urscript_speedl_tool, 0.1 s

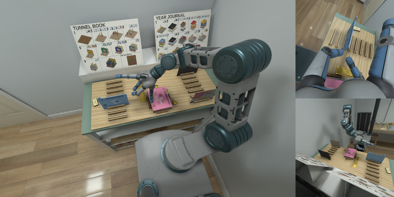R -76 558 398, -67 73 -11, 10 24 97, 16, tips 0 -18 158, 124 0 138, 0 17 157, -124 0 138. Base. Head -10 58. Camera 737, 0 85 53, 100 0 0

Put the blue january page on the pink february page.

speedl(in_tool([0.094, 0.009, 0.026, 0.07, -0.37, -0.97]), a=5)
rq_move(230)
set_thumb([0.000, 0.000, 0.000])
set_index([0.000, 0.000, 0.000])
set_middle([0.000, 0.000, 0.000])
set_ring([0.000, 0.000, 0.000])
set_base([0.000, 0.000, 0.00])
set_head([0.00, 0.00])
